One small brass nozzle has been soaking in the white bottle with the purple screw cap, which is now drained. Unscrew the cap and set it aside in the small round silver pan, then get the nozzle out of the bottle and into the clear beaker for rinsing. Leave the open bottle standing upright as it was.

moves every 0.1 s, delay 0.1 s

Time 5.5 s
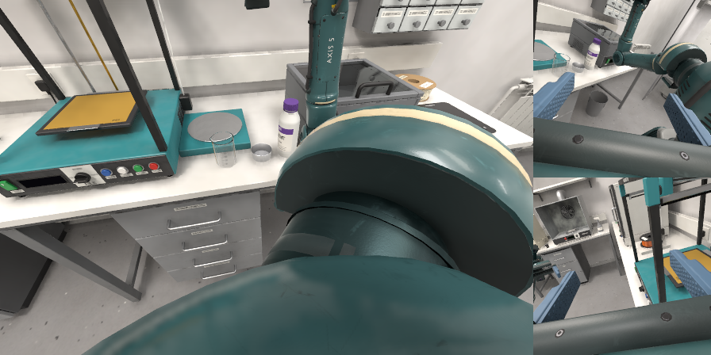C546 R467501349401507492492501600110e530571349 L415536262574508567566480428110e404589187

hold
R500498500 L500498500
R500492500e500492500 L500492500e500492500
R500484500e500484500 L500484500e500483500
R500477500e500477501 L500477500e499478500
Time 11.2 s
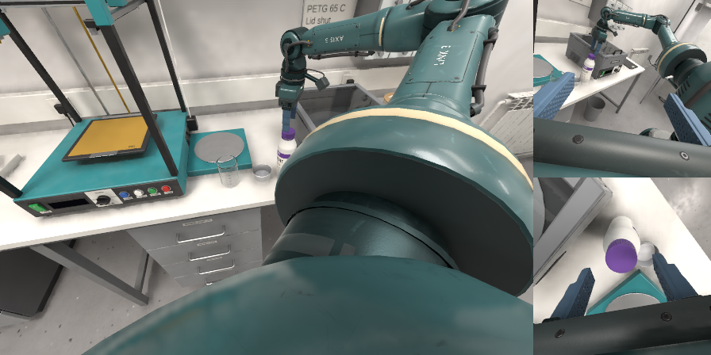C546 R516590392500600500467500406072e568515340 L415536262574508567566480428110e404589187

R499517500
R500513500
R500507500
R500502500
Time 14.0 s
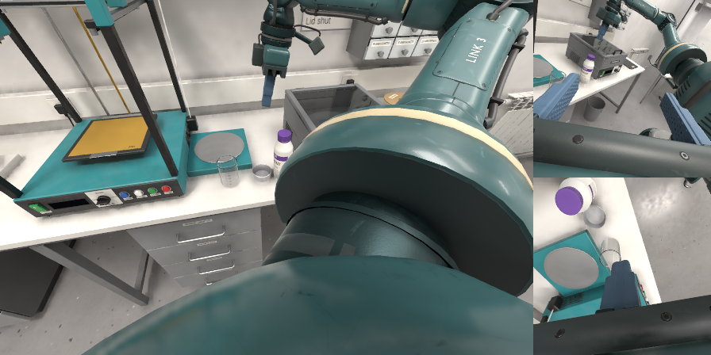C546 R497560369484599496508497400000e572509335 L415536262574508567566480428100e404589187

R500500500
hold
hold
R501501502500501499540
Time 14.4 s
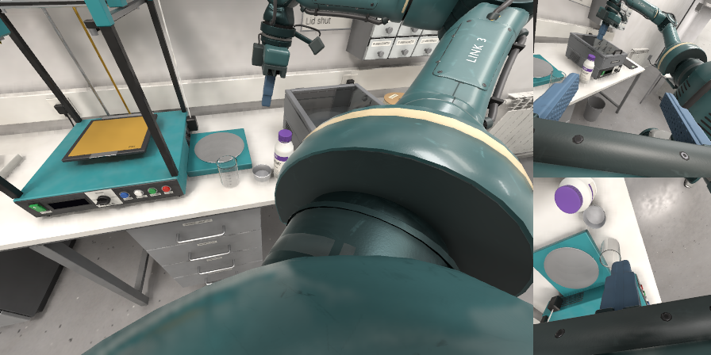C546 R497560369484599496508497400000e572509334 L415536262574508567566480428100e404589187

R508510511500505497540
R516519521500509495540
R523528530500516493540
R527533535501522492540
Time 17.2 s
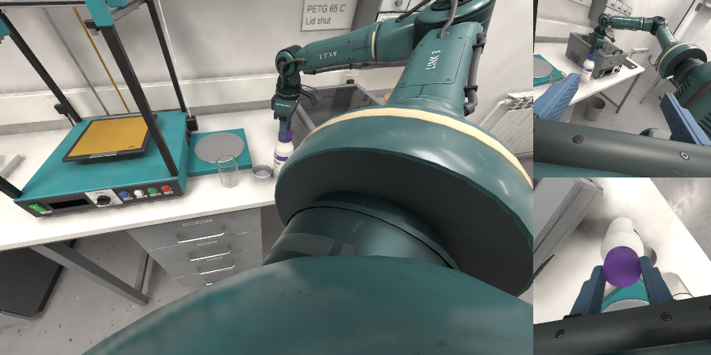C546 R513596389500600500467500406042e567517341 L415536262574508567566480428100e404589186

R500493500500500500490
R500481499
R498466497500498501500e504491494
R495455493499495502500
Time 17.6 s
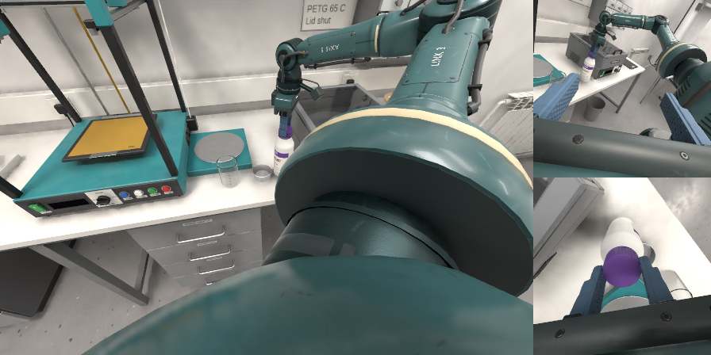C546 R513588388500600500468500405042e568514340 L415536262574508567566480428100e404589186

R489451486499491504500
R482453479499487505500
R476458471499484506500
R471466465499482507500
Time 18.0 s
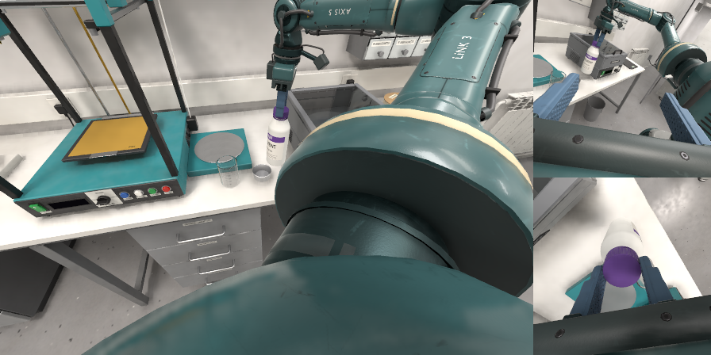C546 R505568380492600498486497401042e570508335 L415536262574508566566480428100e404589187

R467474460500480508500
R464480457501479509500
R463484456501478510500e500511506
R462486455501477511500
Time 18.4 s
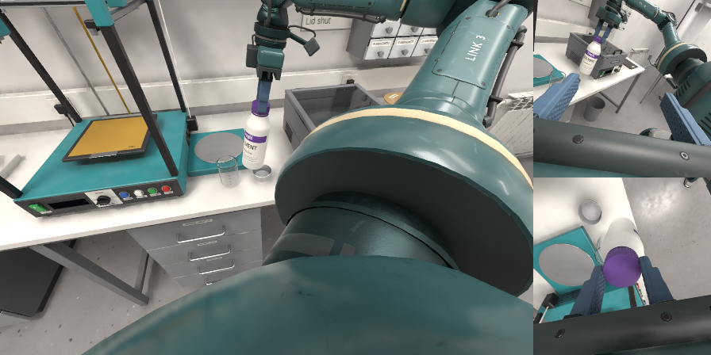C546 R490558361481598495518499402042e571510336 L415536262574508566566480428100e404589187

R463488455502476512500 L499503503500500503500
R463488454504476512500 L497509508500500507500
R463487454504476512500 L496513512499500512500
R463487454505477512500 L495516513499500516500
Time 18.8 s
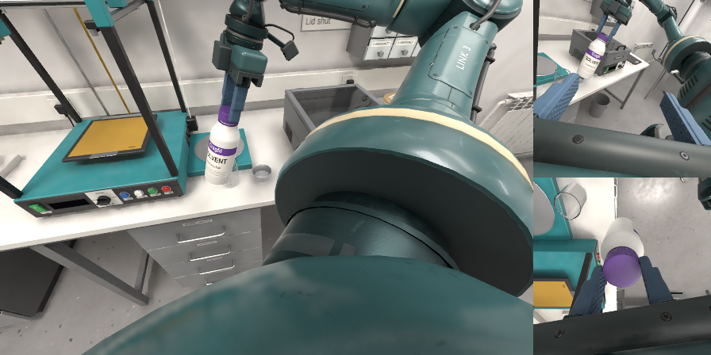C546 R476553344468595492547508412042e568512339 L414539264574513566568484428100e403588187

R463487454506478513500 L495517513498501519500
R464486452506478513500 L495517514498502521500
R465486453506479512500 L495517514498502521500
R465487454507481512500 L496517513498503521500
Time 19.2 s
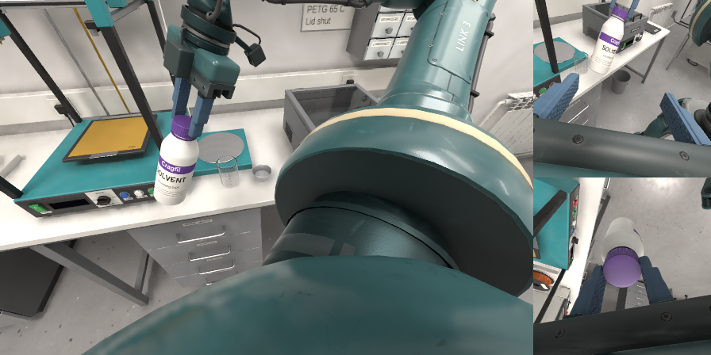C546 R459546321454588487572528437042e559500338 L412548271567539563567505426100e398581191

R466487454507483511500 L496517513498504520500
R468487456506486510500 L497516512497504518500
R471488461505489508500e472475490 L498515511497503515500
R476490467503492506500 L499514511498503513500
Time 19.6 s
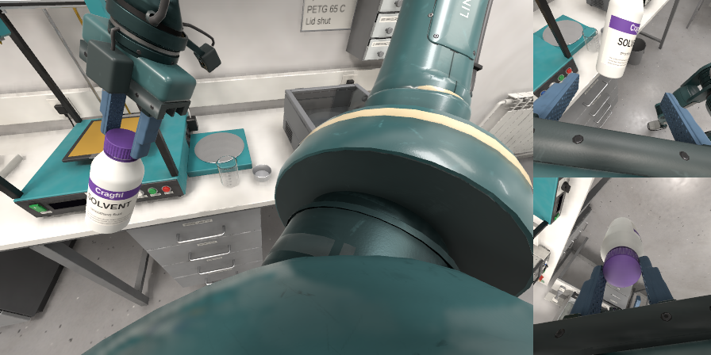C546 R445541302446583485579544457042e546486333 L411555276558558558559519422100e396576195

R481492474502494505500 L502512511499503509500
R485494481502496504500 L504510510499501504500
R490496489501497503500 L504507506
R496498496 L502503502500500500500
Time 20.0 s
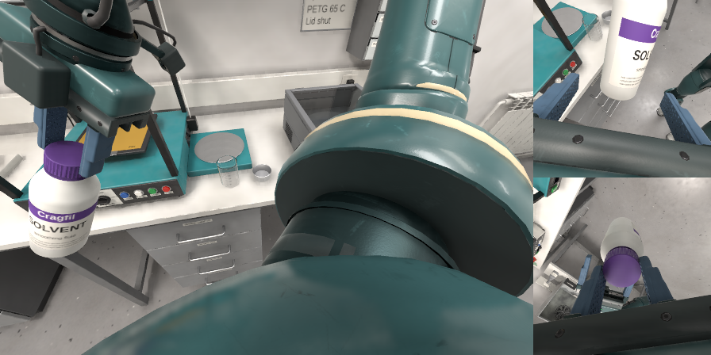C546 R439538293443580484579549464042e540480330 L412559280554564555555523420100e396575197

hold
R500499500
L500500500
hold
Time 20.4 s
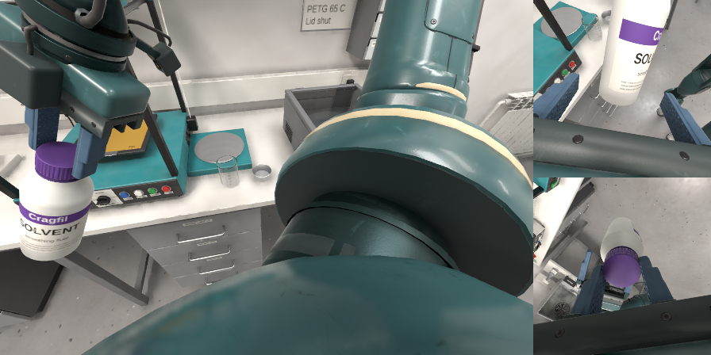C546 R439538293442580483579550464042e539480329 L412559280554563555555523420100e396576197

L501501501
L507509507
L515519514
L520524519e512516509
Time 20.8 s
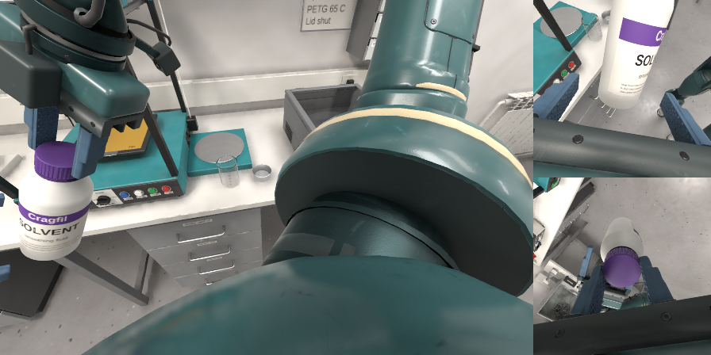C546 R439538293442580483579550464042e539480329 L415563283554563555555523420100e397578198

L520524520e513515511
L517520517
L512514512
L506507506
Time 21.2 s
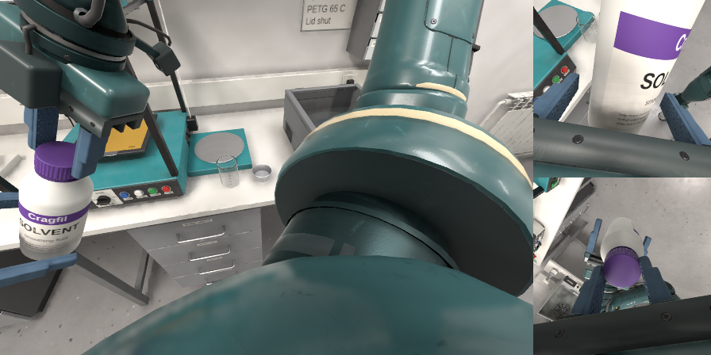C546 R439538293442580483579550464042e539480329 L422572290554563555555523420100e402583202

L501502502
R500500500
L500500500
L500500500500500500460
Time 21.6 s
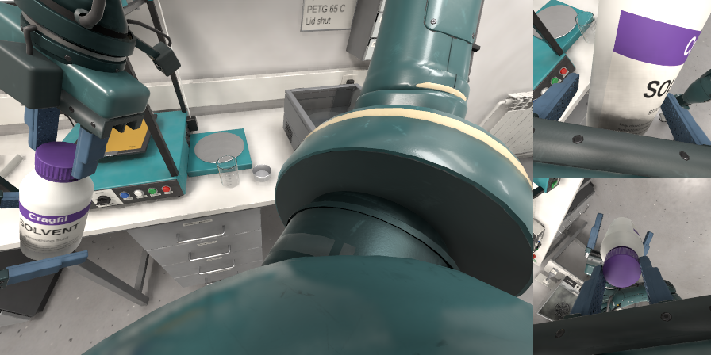C546 R439538293442580483579550464042e539480329 L423573291554563555555523420100e402583202

L500500500500500500460
L500500500500500500460
L500500500500500500460
L500500500500500500460
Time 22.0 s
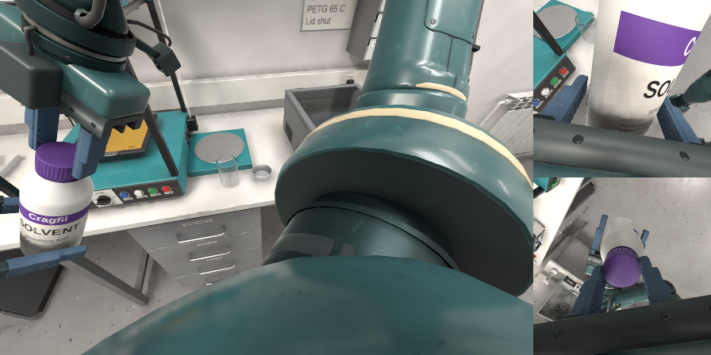C546 R439538293442580483579550464042e539480329 L423573291554563555555523420072e402583202

L500500500500500500460
L500500500500500500490
L500500500500500500490
R500500500501498500500 L500500500500500500490
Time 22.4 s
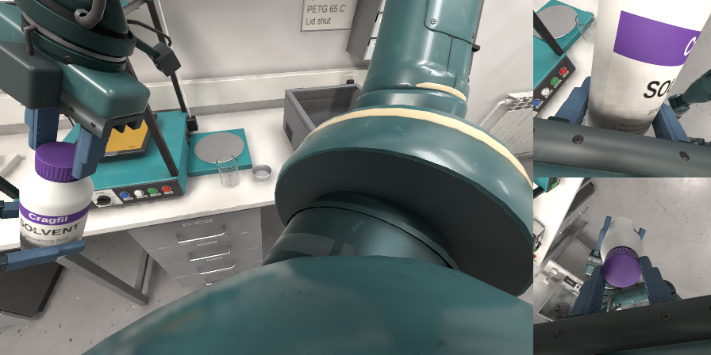C546 R439538293442580483579550464042e539480329 L423573291554563555555523420064e402583202

R500500500512483503500
R500500500525465507500
R501500499532455509500e495516518
R501500500534452509500
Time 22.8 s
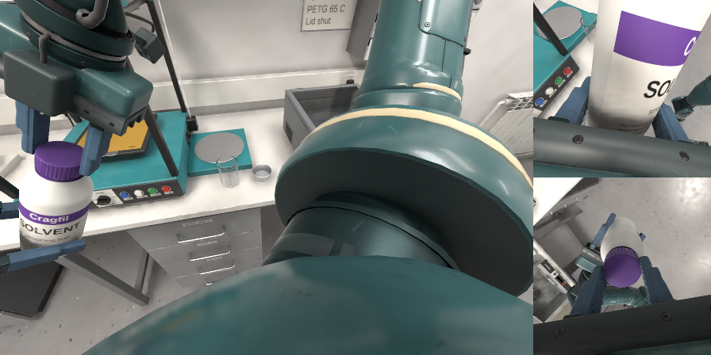C546 R439538293443580483579560513042e538484334 L423573291553563557556524421064e402584201

R500500500533453509500
R500499500532455509500
R500499499531456509500e495513511
R500499500531455510500
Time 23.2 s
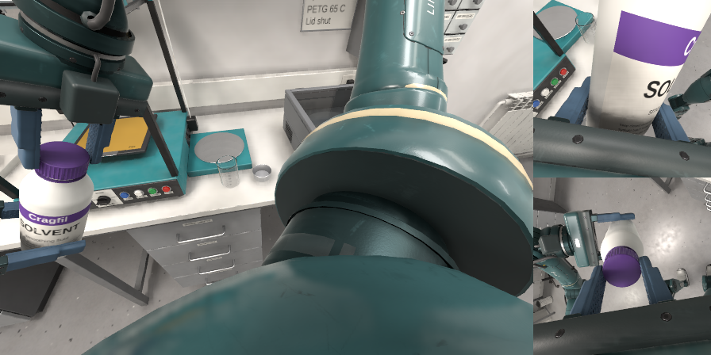C546 R439538293443580484536543583042e535489339 L423572291554563556555523420064e402583202

R500500500531456510500
R500499499531455510500
R500499499531455510500e496511508
R499499499531455510500
